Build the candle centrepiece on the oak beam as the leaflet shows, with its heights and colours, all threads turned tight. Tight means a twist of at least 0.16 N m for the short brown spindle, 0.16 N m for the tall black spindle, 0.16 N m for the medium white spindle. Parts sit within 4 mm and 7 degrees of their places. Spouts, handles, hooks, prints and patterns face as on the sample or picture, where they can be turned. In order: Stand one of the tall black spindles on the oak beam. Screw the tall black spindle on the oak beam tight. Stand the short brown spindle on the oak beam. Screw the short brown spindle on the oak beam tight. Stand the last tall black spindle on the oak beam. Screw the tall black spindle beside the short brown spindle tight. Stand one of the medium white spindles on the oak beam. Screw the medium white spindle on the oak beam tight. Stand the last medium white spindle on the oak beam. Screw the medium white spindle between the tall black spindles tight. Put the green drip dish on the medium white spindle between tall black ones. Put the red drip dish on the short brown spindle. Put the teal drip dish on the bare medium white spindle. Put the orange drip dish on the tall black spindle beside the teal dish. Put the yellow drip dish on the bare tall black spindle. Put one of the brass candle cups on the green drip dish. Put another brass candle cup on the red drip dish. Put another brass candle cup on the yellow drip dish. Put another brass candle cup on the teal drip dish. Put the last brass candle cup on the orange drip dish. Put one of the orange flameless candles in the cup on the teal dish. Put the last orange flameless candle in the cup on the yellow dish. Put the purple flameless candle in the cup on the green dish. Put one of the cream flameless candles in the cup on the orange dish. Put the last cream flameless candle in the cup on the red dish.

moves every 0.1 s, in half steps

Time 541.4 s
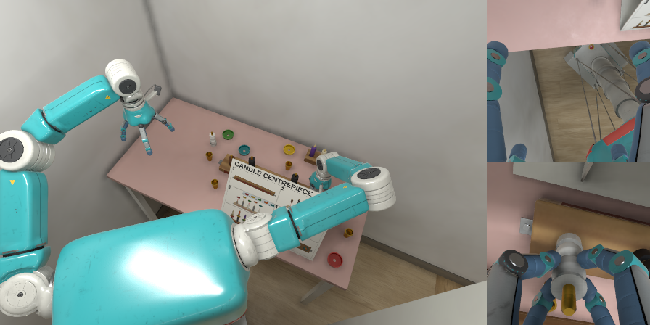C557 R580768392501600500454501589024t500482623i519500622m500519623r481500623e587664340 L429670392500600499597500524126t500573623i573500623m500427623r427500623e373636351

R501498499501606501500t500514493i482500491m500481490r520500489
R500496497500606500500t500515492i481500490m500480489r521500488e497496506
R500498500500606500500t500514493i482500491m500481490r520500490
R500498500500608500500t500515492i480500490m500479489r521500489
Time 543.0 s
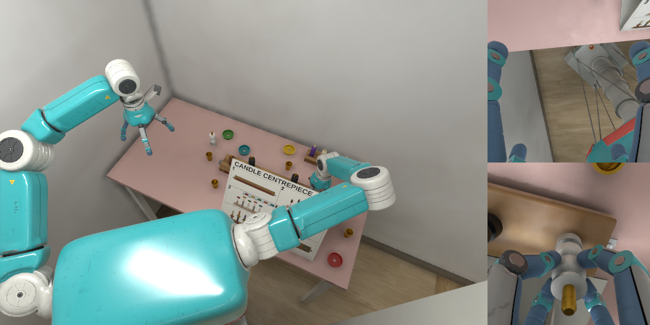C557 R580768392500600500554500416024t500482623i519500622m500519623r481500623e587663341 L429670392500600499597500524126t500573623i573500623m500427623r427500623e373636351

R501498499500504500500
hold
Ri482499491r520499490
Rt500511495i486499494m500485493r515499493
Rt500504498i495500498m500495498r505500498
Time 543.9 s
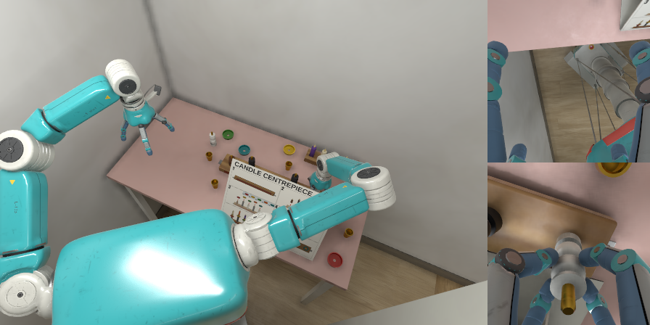C557 R580768392501600500566500425030t500478623i522500623m500522623r478500623e587663341 L429670392500600499597500524126t500573623i573500623m500427623r427500623e373636351

R499498499500412500500t500496500i505500500m500504500r496500500
R500498500500396500500i503500500m500503500
R500498500500394500500r498500500
R500496500500394500500
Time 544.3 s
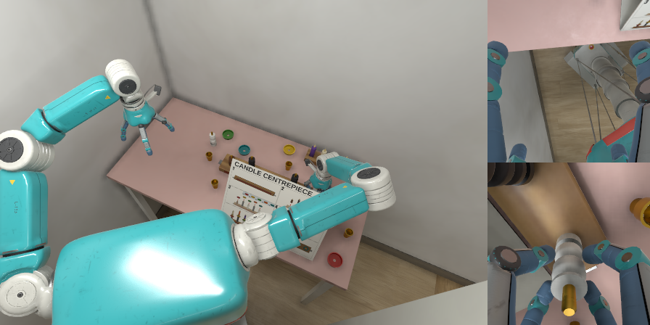C557 R580768392501600500600499491037t500475623i525500623m500525623r475500623e587664341 L429670392500600499597500524126t500573623i573500623m500427623r427500623e373636351

R500496497500394500500m500501500e497494503
R500498497500392500500
R500498500501392501500i500500501
R501498499500394500500
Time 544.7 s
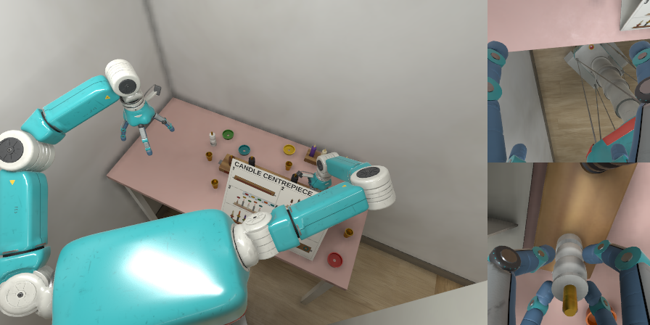C557 R580768392500600500576500565038t500474623i526500623m500526623r475500623e587663341 L429670392500600499597500524126t500573623i573500623m500427623r427500623e373636351

R500496500500394500500
R499498499500392500500
R500498497500394500500
R500498500500394500500
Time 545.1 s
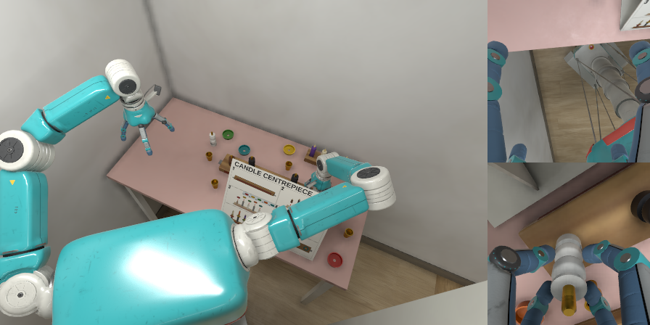C557 R580768392500600500507500600038t500474623i525500624m500526623r475500623e587663341 L429670392500600499597500524126t500573623i573500623m500427623r427500623e373636351

R501498499500394500500
R500498497500394500500
R500496500500394500500
R500496500500394500500
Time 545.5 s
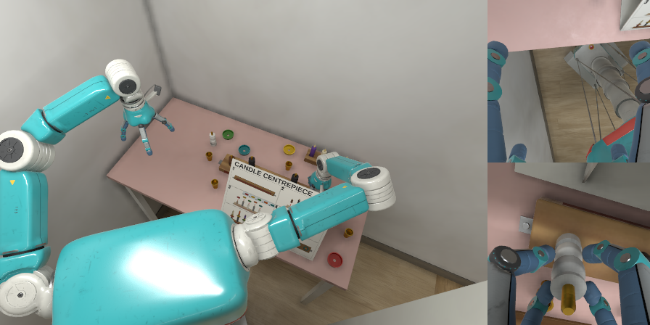C557 R580768392500600500442500581038t500474623i525500624m500526623r475500623e587664341 L429670392500600499597500524126t500573623i573500623m500427623r427500623e373636351

R501498499500394500500
R501498499500394500500
R500498500500394500500
R499498499500394500500
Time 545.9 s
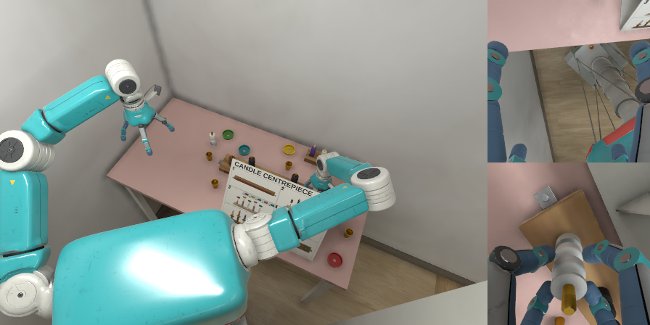C557 R580768393500600499400500506038t500474623i525500624m500526623r475500623e587664341 L429670392500600499597500524126t500573623i573500623m500427623r427500623e373636351

R500498497500394500500
R501496499501394501500
R501496499501392501500
R501498499501394499500e497496506
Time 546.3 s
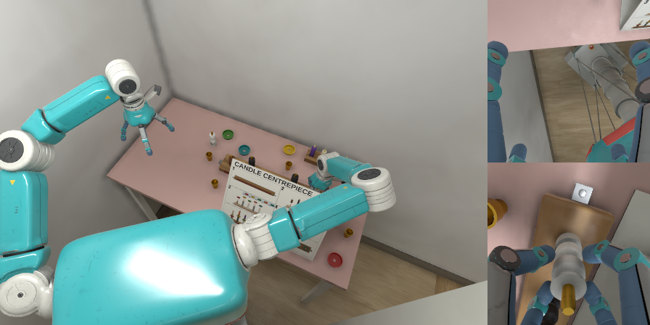C557 R580768392500600500420500440038t500474623i525500624m500526623r475500623e588664340 L429670392500600499597500524126t500573623i573500623m500427623r427500623e373636351

R499498499501394499500
R497496500500394500500
R500498497500400500500
R501498499500438500500
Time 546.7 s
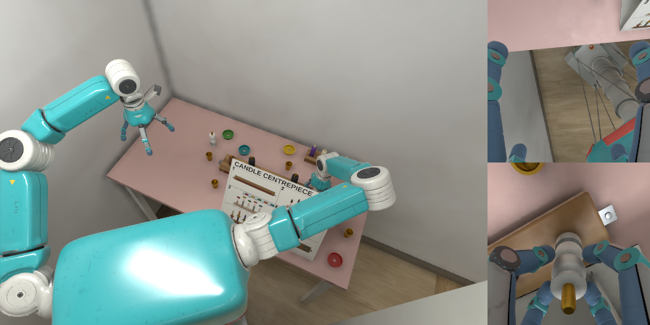C557 R579768392500600500490500400038t500474623i525500624m500526623r475500623e587663341 L429670392500600499597500524126t500573623i573500623m500427623r427500623e373636351

hold
hold
hold
Rt500505500i494500500m500496500r505500500
R500498497500504500500
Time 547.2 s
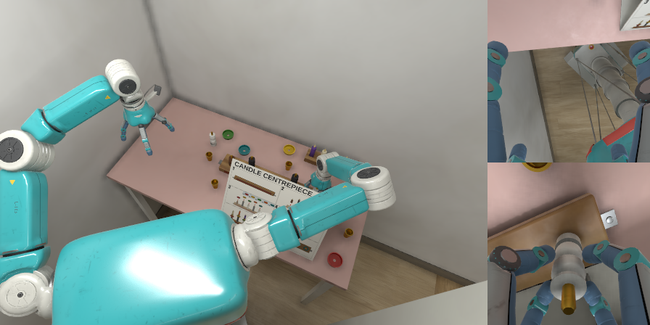C557 R580768392501600500494500400037t500475623i525500624m500525623r475500623e587663341 L429670392500600499597500524126t500573623i573500623m500427623r427500623e373636351

R499498499500514500500t500505500i494500500m500496500r505500500
R500498500500528500500t500505500i494500499m500495500r506500500
R501498499500558500500t500500499i498500499r505500500
R500498497500588500500i499500499m500495500r501500499
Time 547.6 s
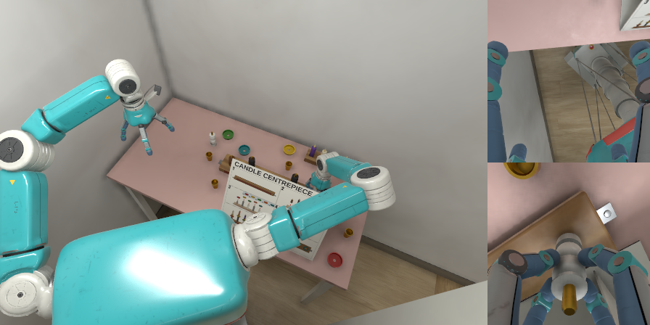C557 R580768393501600500478500402028t500480624i520500624m500521623r480500624e587664341 L429670392500600499597500524126t500573623i573500623m500427623r427500623e373636351

R500498497500604500500t500506497i491500496m500494497r508500496
R501498499500606500500t500515494i480500490m500485492r518500490
R501498499500606500500t500520491i473500485m500478487r526500485
R500496500500606500500m500478487
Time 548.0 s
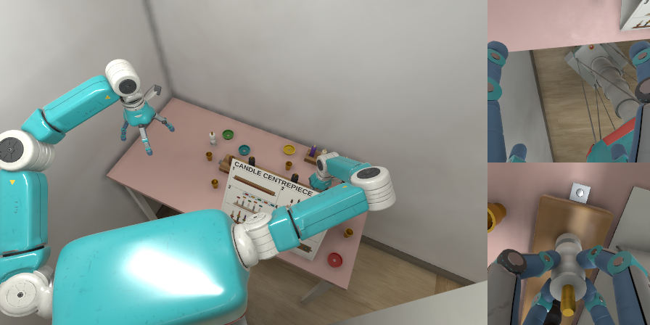C557 R580768392500600500412500452024t500481623i518500623m500518622r481500623e587664341 L429670392500600499597500524126t500573623i573500623m500427623r427500623e373636351

R500496500500608500500m500478487r526500485
R501496499500608500500m500477487
R501496499500606500500t500519490i474499485m500477486r526499484
R501496499500606500500m500476486r527499484
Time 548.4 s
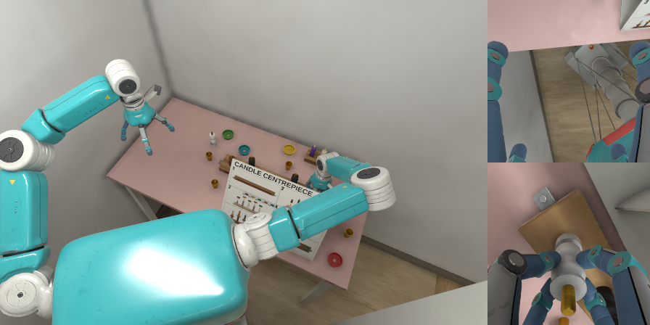C557 R580768392500600500402500520024t500481623i518500623m500518622r481500623e587664341 L429670392500600499597500524126t500573623i573500623m500427623r427500623e373636351

R500496497500608500500i473499484r527499484
R500496497500608500500t500520489i473499483m500475485r528499483
R500496497500606500500i472499483
R500496497500606500500
